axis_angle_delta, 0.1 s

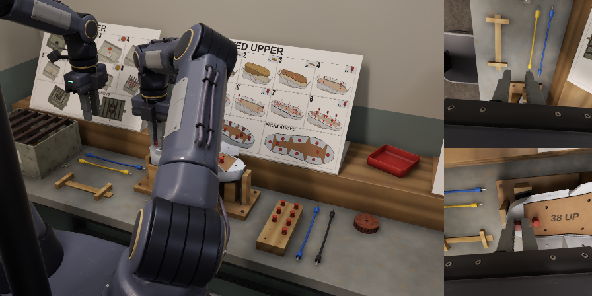R 528 121 135, 0 0 -100, 1 -100 0, 11. L 485 289 200, 0 0 -100, 100 0 0, 22. Base. Camera -352 -447 689, 80 35 -49, 40 -91 1

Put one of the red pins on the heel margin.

right position: 0.1 0.0 -0.2; rotation: -0.74 0.64 -0.19 0.1; gripper: 2.2
left position: 0.0 0.0 0.0
base: 0.0 0.0 0.0
